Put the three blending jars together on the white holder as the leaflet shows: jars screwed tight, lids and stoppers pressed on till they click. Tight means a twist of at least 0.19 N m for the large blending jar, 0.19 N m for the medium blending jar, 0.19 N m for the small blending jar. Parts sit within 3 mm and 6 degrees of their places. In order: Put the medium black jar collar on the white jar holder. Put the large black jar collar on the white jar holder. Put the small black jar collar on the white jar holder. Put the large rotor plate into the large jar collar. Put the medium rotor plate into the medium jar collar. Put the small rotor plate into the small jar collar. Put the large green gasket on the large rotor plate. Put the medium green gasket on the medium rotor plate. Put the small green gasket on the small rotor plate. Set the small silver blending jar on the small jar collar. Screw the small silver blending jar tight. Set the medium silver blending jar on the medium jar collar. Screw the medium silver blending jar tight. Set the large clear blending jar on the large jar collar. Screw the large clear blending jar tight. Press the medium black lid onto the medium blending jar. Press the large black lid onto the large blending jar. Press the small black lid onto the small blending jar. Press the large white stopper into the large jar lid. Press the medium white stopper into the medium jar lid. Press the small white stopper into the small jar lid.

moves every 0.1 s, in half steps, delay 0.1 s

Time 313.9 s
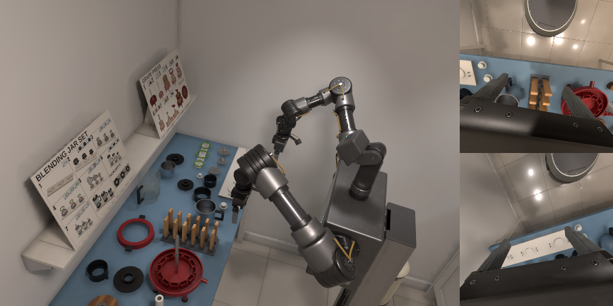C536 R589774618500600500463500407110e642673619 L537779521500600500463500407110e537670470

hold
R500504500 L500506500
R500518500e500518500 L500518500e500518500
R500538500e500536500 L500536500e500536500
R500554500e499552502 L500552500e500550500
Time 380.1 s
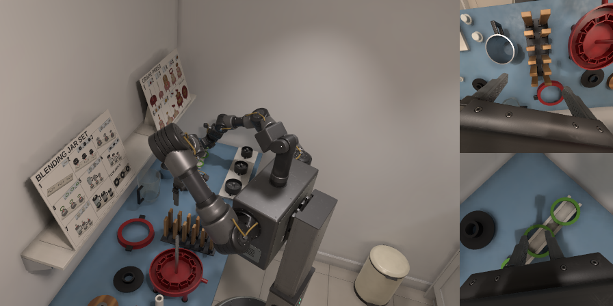C536 R490826693465587535571500571035e564737645 L479773533500600500444500417110e467665482

hold
hold
R500506500499498502500
R502514501
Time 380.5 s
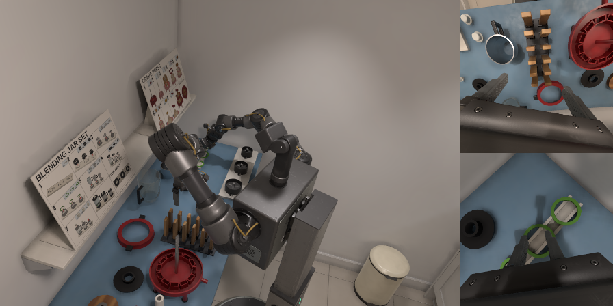C536 R490826693465587535570500571035e565737645 L479773533500600500444500417110e467665482

R502522501
R502524501
R500524500
R500522500
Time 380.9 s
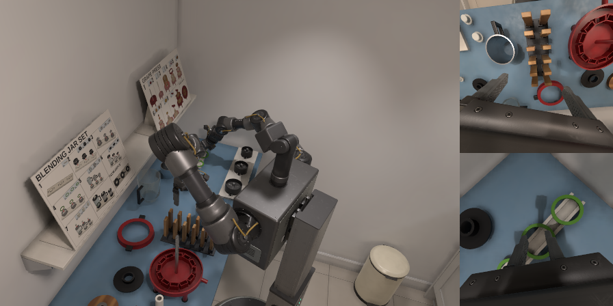C536 R490830693464587535570500572035e564740645 L479773533500600500444500417110e467665482

R498518499
R500514500
R501508498
R501502498500500500513
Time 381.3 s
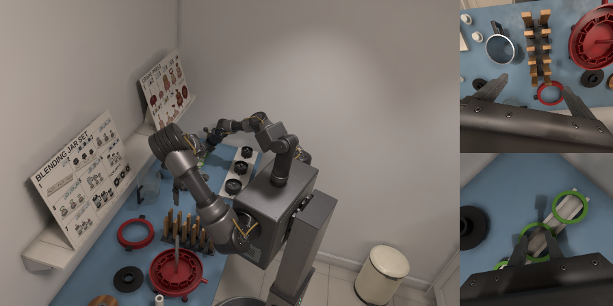C536 R490834693464586535570500572035e563742644 L479773533500600500444500417110e467665482

hold
R500502500500502500500
R501502503500504500500
hold
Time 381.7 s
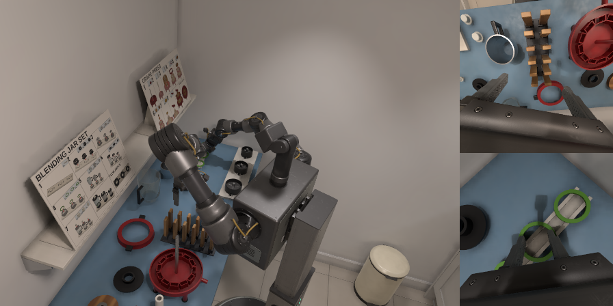C536 R490834693464586535570500571045e563742644 L479773533500600500444500417110e467665482

hold
R500498500
R501482498
R504464495500496500500
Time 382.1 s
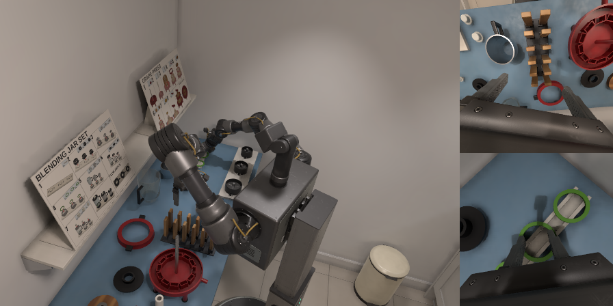C536 R490833693464586536571500570045e563742644 L479773533500600500444500417110e467665482

R514446475500488500500
R526442451500476500500
R541446423500464500500
R551456403500454500500
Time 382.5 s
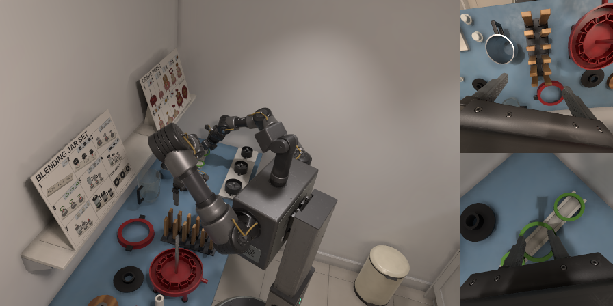C536 R493824687461586532564500577045e575733648 L479773533500600500444500417110e467665482

R559464391498448499500
R561472385498446499500e600472508
R562476383498444499500e597486503
R562480381498444499500e597498499
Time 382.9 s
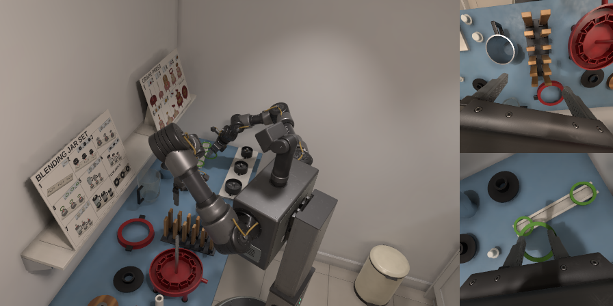C536 R505817667453586518535500594045e594728651 L479773533500600500444500417110e467665482

R562482381498444499500
R565484380498444499500
R565486380500444500500
R567490380498444499500
